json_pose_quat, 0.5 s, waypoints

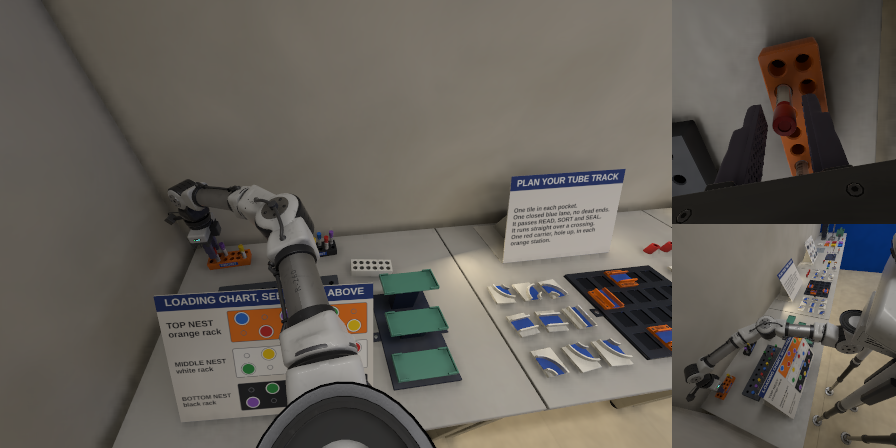R 727 457 877, -2 1 -100, 96 27 -2, 28. Base. Camera 253 8 1465, 74 7 -67, 9 -100 0
{"arm": {"position": [0.727, 0.457, 0.877], "rotation": [0.012, -0.606, -0.795, 0.000], "gripper": 0.028}, "base": [0.000, 0.000, 0.000]}

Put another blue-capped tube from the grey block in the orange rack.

{"arm": {"position": [0.709, 0.448, 0.926], "rotation": [0.012, -0.571, -0.821, 0.000]}}
